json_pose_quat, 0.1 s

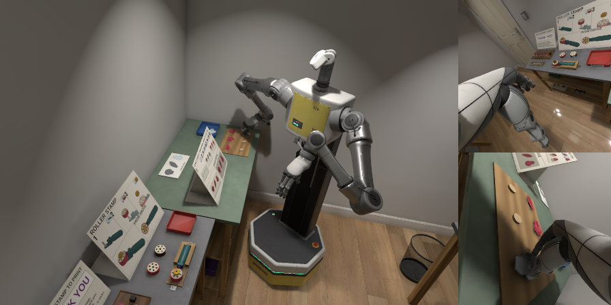R -113 -619 25, 11 -39 -91, 98 -8 16, 0, tips 18 41 123, 19 60 124, 7 47 78, -11 43 69. L 524 204 395, 0 0 -100, -100 0 0, 104, tips 9 10 133, 25 -112 135, 6 -113 135, -11 -113 131. Base. Camera 1472 722 1273, -60 -56 -57, -72 69 8
{"right": {"position": [-0.113, -0.619, 0.025], "rotation": [0.187, 0.731, 0.651, -0.088], "gripper": 0.000, "thumb": [0.018, 0.041, 0.123], "index": [0.019, 0.060, 0.124], "middle": [0.007, 0.047, 0.078], "ring": [-0.011, 0.043, 0.069]}, "left": {"position": [0.524, 0.204, 0.395], "rotation": [0.001, 0.707, -0.707, -0.002], "gripper": 0.104, "thumb": [0.009, 0.010, 0.133], "index": [0.025, -0.112, 0.135], "middle": [0.006, -0.113, 0.135], "ring": [-0.011, -0.113, 0.131]}, "base": [0.000, 0.000, 0.000]}

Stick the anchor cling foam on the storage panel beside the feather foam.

{"right": {"position": [-0.114, -0.619, 0.026], "gripper": 0.001, "thumb": [0.018, 0.042, 0.122], "index": [0.019, 0.059, 0.124], "ring": [-0.011, 0.043, 0.070]}, "left": {"rotation": [0.001, 0.707, -0.707, -0.001]}}
